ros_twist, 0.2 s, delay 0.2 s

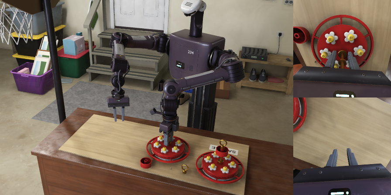R 594 -82 105, 13 16 -98, 77 -64 0, 28. L 538 205 73, 0 0 -100, -98 -18 0, 34. Base. Camera 1530 945 954, -66 -59 -46, -67 74 1

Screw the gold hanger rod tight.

right_twist: {linear: {x: 0.000, y: 0.000, z: 0.000}, angular: {x: 0.00, y: 0.00, z: 0.00}}
right_gripper: {position: 0.028}
left_twist: {linear: {x: -0.001, y: -0.001, z: 0.002}, angular: {x: -0.01, y: 0.00, z: 1.98}}
left_gripper: {position: 0.034}
cmd_vel: {linear: {x: 0.000, y: 0.000}, angular: {z: 0.00}}
